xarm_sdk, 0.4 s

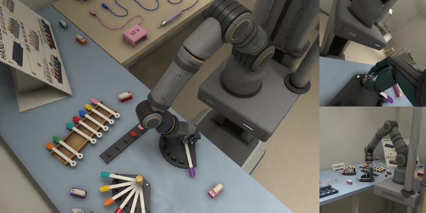R 349 -20 844, -6 2 -100, -66 75 6, 21, tips 13 22 104, 18 55 105, 3 57 105. Base. Camera 742 186 1717, -42 -34 -84, -64 77 1
arm.set_servo_cartesian([348.6, -20.2, 844.1, 176.8, -1.6, -138.6])
arm.set_gripper_position(218)
arm.move_thumb(12.9, 22.4, 104.1)
arm.move_index(17.8, 54.9, 105.5)
arm.move_middle(3.1, 56.6, 105.2)
base.move(0.0, 0.0, 0.0)

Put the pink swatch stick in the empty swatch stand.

arm.set_servo_cartesian([356.3, -41.4, 886.9, 176.5, -1.3, -150.3])
arm.set_gripper_position(159)
arm.move_thumb(12.8, 25.3, 103.7)
arm.move_index(17.8, 53.0, 104.9)
arm.move_middle(3.1, 55.2, 105.1)
base.move(0.2, 0.0, 0.0)
